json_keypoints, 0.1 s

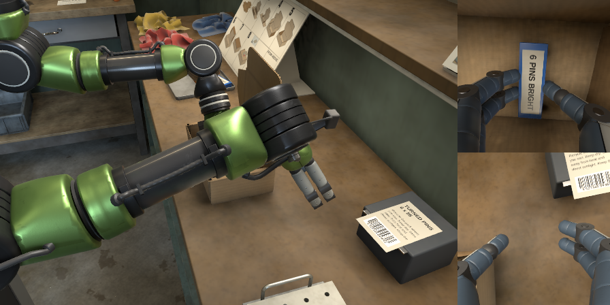R 523 -98 123, 50 6 -86, 0 -100 -8, 60, tips 0 -39 145, 12 37 146, -12 38 146. L 432 99 23, 14 3 -99, -4 -100 -4, 24, tips 0 18 145, 12 -24 146, -12 -22 146. Base. Camera 247 -534 554, 23 77 -60, 96 -29 0
{"right": {"points": [463.5, -106.0, 226.2, 523.7, -58.8, 125.5, 523.3, -138.1, 119.5], "thumb": [0.0, -39.2, 145.4], "index": [11.5, 37.3, 146.4], "middle": [-11.5, 37.6, 146.5]}, "left": {"points": [415.4, 95.0, 142.1, 431.1, 76.5, 22.5, 432.7, 120.7, 24.1], "thumb": [0.0, 18.3, 144.8], "index": [11.5, -23.6, 146.2], "middle": [-11.5, -22.4, 146.3]}, "base": [0.0, 0.0, 0.000]}

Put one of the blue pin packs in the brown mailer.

{"right": {"points": [463.5, -105.8, 226.2, 523.7, -58.4, 125.5, 523.3, -138.3, 119.6], "thumb": [0.0, -39.5, 145.4], "index": [11.5, 37.7, 146.4], "middle": [-11.5, 38.4, 146.5]}, "left": {"points": [415.3, 94.9, 142.1, 431.2, 83.8, 22.7, 432.3, 113.4, 23.8], "thumb": [0.0, 8.8, 141.7], "index": [11.5, -15.5, 143.7], "middle": [-11.5, -12.4, 143.3]}, "base": [0.1, 0.0, 0.000]}
